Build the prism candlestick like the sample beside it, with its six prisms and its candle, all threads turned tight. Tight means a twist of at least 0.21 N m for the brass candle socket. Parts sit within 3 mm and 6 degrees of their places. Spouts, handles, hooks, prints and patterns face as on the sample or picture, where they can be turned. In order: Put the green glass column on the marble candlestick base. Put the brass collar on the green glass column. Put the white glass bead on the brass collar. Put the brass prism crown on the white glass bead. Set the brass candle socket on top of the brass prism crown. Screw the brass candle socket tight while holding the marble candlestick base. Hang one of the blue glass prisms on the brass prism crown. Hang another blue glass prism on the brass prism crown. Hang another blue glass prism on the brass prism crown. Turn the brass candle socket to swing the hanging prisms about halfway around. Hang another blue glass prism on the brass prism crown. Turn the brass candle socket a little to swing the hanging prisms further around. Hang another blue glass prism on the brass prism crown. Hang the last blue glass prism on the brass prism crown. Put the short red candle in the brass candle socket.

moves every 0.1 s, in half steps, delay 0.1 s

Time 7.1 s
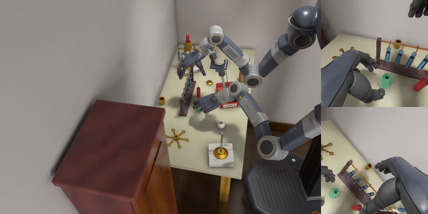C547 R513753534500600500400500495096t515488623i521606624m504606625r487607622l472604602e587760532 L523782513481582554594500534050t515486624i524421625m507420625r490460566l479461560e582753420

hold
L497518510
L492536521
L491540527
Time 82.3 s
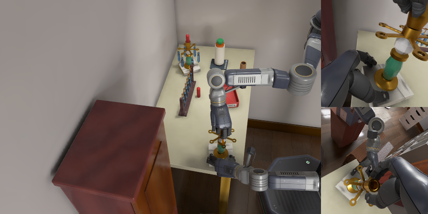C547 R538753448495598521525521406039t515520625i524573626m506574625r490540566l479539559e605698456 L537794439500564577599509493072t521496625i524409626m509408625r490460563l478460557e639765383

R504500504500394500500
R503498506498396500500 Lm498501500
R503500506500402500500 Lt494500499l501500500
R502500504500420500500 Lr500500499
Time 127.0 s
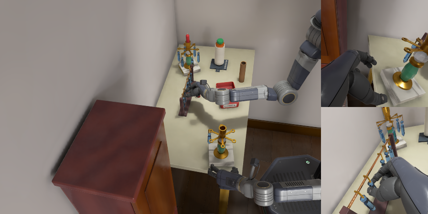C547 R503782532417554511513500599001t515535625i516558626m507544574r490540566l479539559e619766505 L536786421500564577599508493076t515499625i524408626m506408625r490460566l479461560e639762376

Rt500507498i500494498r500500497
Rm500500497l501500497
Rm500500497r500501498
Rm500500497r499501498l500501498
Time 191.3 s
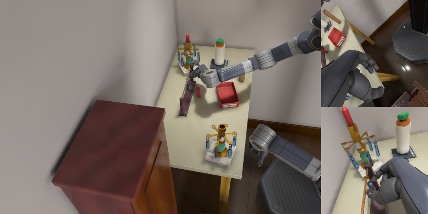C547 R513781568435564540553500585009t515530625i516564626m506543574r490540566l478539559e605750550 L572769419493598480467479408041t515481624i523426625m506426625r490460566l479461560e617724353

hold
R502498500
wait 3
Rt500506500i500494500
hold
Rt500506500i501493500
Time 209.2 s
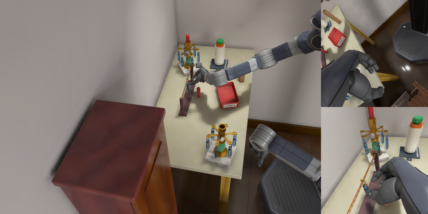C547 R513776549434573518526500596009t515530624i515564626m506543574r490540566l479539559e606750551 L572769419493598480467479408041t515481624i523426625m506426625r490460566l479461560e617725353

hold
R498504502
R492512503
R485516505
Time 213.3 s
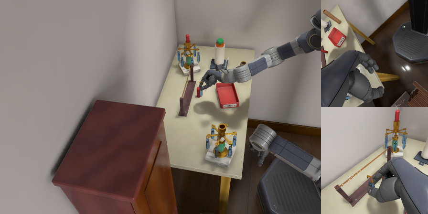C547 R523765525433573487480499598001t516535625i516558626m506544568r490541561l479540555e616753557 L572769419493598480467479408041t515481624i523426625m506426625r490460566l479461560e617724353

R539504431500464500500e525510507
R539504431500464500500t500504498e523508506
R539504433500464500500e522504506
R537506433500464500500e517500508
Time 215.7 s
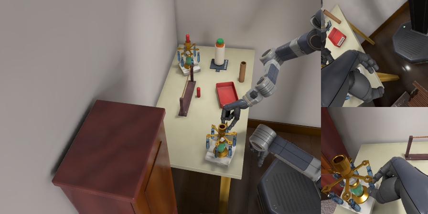C547 R545770464470574439411501545001t516535624i516557626m506544568r490541561l479540555e614754554 L572769419493598480467479408041t515481624i523426625m506426625r490460566l479461560e617725353

R502508502
R502510502
R502508502
R502506500
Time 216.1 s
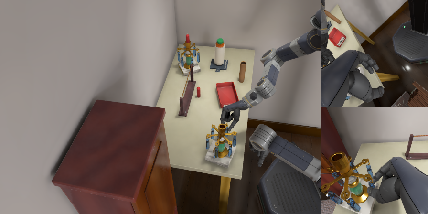C547 R545773464470574439411500545001t516535624i516557625m506544568r490541561l479540555e615755553 L572769419493598480467479408041t515481624i523426625m506426625r490460566l479461560e617725353

hold
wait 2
Rt500502500i500498500
Rt501500500i500499500
Rt500498500i500501500
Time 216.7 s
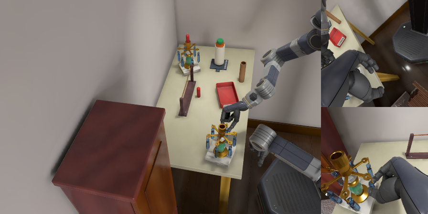C547 R545773464470574439411500545001t515535624i516557625m506544568r490541561l479540555e615755553 L572769419493598480467479408041t515481624i523426625m506426625r490460566l479461560e617725353

Rt500497500i500503500
Rt500497500i500504500
hold
Rt500499500i499503500m500500502r500500502l500500502
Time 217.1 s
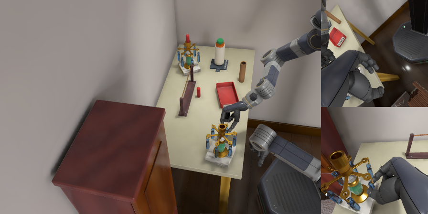C547 R545773464470574439411500545005t515532624i516560625m506544568r490541561l479540555e615755553 L572769419493598480467479408041t515481624i523426625m506426625r490460566l479461560e617725353

Rr500499503l500499503
Rt499499500i499502500m500501503r500499503
Rm500500502r500500502l500500502
Rm500500502r500500502l500500502
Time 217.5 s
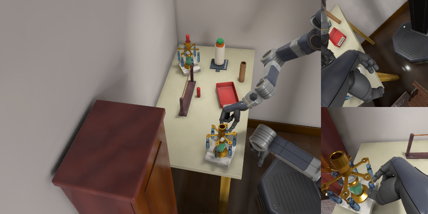C547 R545773464470574439411500545008t515531624i515563625m506544570r490540564l478539558e615755553 L572769419493598480467479408041t515481624i523426625m506426625r490460566l479461560e617725353

Rm500500502
Rm500500502
R507498511m500500502
R514494523e516494524
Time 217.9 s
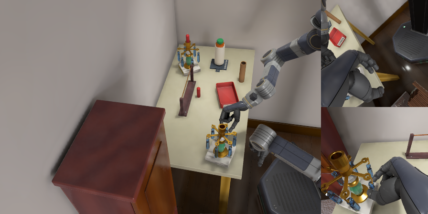C547 R545773464470574439411500545009t515530624i515564625m506544573r490540566l478539560e615755553 L572769419493598480467479408041t515481624i523426625m506426625r490460566l479461560e617725353

R519490534e521492530
R520490538e525492533
R515492530e520492526
R509496513
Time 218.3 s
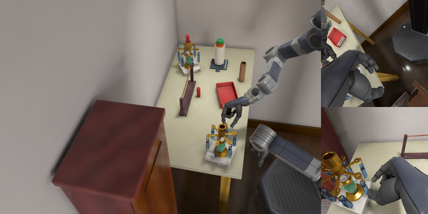C547 R549772471470573439411500545009t515530624i515564625m507544574r490540566l478539560e620754559 L572769419493598480467479408041t515481624i523426625m506426625r490460566l479461560e617725353

hold
hold
hold
Rt500499500i500502500m500500501
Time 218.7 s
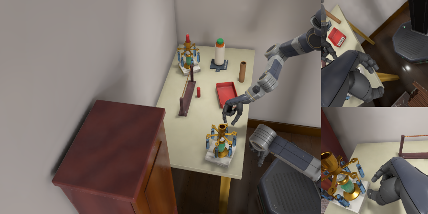C547 R549771472470573439411500545009t515530624i515564625m507544574r490540566l478539560e622753560 L572769419493598480467479408041t515481624i523426625m506426625r490460566l479461560e617725353

Rt500490502i500513502m499501510
Rt500475502i502526502m498513534
Rt500465500i505533500m498541547
Rt500469497i504528497m499553538
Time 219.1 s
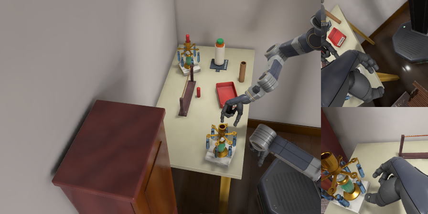C547 R549771472470574439411500545038t515513627i516584628m505549599r490540566l478539560e622753560 L572769419493598480467479408041t515481624i523426625m506426625r490460566l479461560e617725353

Ri506516496m502547515
Rm502527502
hold
Ri501501500
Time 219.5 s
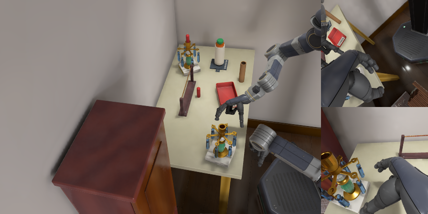C547 R549771472470574439411500545096t515489623i522605624m506603626r490540566l478539560e621753560 L572769419493598480467479408041t515481624i523426625m506426625r490460566l479461560e617725353

R496498516502504500500t500508501i501487501m500490499
R488500539506510499500t500511501i501483501m500488499
R482500563510514497500t500514501i500486501m500489500e504486520
R476502582513518493500t500512500i500487500m500487500e501480526
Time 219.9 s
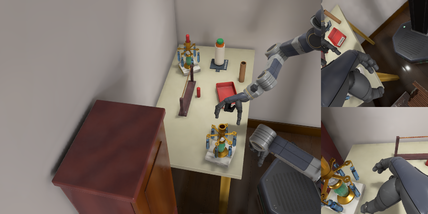C547 R547772478468576443413500549081t515498624i524591625m506596625r490540566l478539560e622753561 L572769419493598480467479408041t515481624i523426625m506426625r490460566l479461560e617725353

R471502592515522491500t500511500i500487500m500488500e500478524
R471502594515522491500t500512500i500489500m500488500e498478522
R471504594515522491500t500512500i500489500m500488500e498478522
R469504591515520489500t500510500i500495500m500488500e496480518
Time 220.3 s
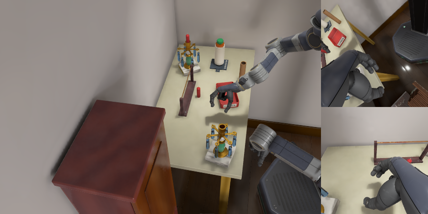C547 R541772496465582456421499561055t515510625i524578625m506583625r490540566l478539560e623748567 L572769419493598480467479408041t515481624i523426625m506426625r490460566l479461560e617725353

R469504593513520489500t500508500i500496500m500495500e494478516
R471504594511522489500t500503500m500496500e494478516
R471506592509522491500t501500500i500499500m501500500e493480513
R471510592509522491500t501503499i500497499m500497499l501500499e491482511
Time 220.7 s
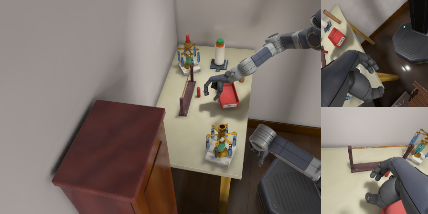C547 R533774520466590471433499574036t515521625i524571625m506572625r490540566l478539560e622744571 L572769419493598480467479408041t515481624i523426625m506426625r490460566l479461560e617724353

R471514592509520489500t500502500i500499500m500499500l501500500e489482509
R469516589507520489500t500504500i500498500m500498500e487482507
R472518582505518490500t500507499i499497500m500497500r500500497l500500498e485484505
R480518564505514490500t500499500i500501500m500500501r500500501l500500501
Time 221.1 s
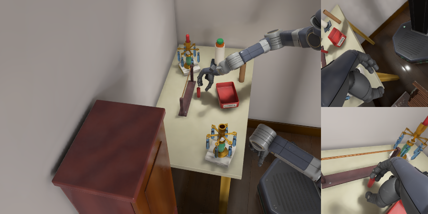C547 R526778541470594481445500584031t515524624i524569625m506570625r490540566l479539559e621740574 L572769419493598480467479408041t515481624i523426625m506426625r490460566l479461560e617724353

R488512541505508494500t500498500m500501500r500500501l500500501
R496506516502504498500
hold
hold
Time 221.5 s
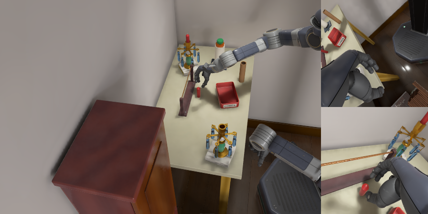C547 R524781549473595484450500587032t515523624i524571625m506571625r490540566l479539560e619738574 L572769419493598480467479408041t515481624i523426625m506426625r490460566l479461560e617725353

hold
hold
hold
R502498498
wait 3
R498514498
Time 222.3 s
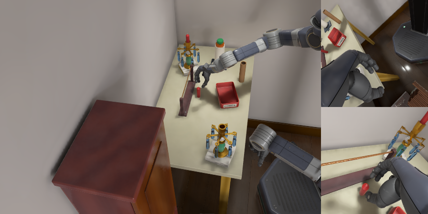C547 R524780548473595485450500587033t515523624i524571625m506571625r490540566l479539560e619738574 L572769419493598480467479408041t515481624i523426625m506426625r490460566l479461560e617725353

R492528495
R493534493
R493532493
R494524495
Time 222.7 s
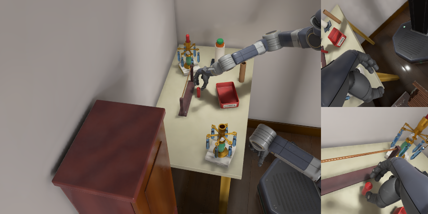C547 R522786548473595485450500587033t515523624i524571625m506571625r490540566l479539560e618740572 L572769419493598480467479408041t515481624i523426625m506426625r490460566l479461560e617725353

R498514498e492498497
R500506498
hold
hold
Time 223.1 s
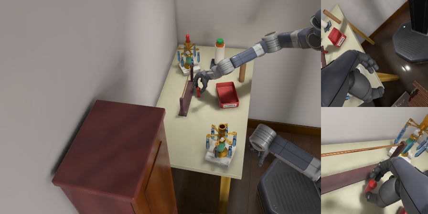C547 R521790547473595485450500587033t515523624i524571625m506571625r490540566l479539560e617741571 L572769419493598480467479408041t515481624i523426625m506426625r490460566l479461560e617725353

hold
Rt500505500i500495500m500496500
hold
Ri500495500m500496500
Rt500504500i500495500m500496500
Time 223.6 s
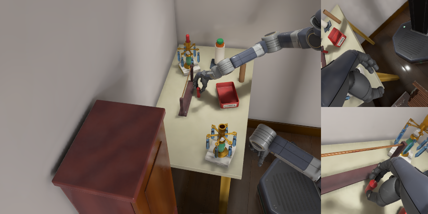C547 R521790547473595485450500587025t515527624i524566625m506567625r490540566l479539560e617741571 L572769419493598480467479408041t515481624i523426625m506426625r490460566l479461560e617725353

Ri500495500m500496500
Rt500503500i500495500m500496500
Rt500503500i500495500m500496500
Rt500504500i500495500m500496500
